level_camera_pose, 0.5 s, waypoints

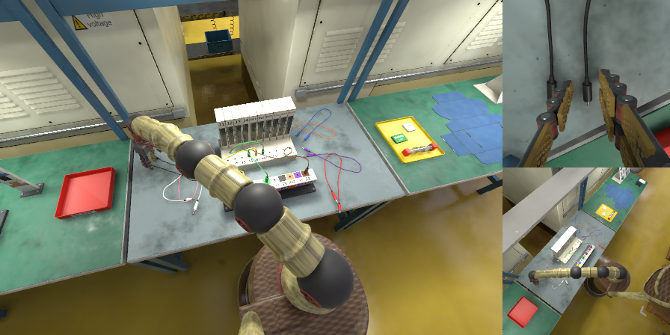R -504 888 563, -21 98 -3, -28 -9 -96, 33. Base. Camera 922, 1 86 52, 100 -1 0
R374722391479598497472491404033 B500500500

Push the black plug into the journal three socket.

R373725391479598497472491404022
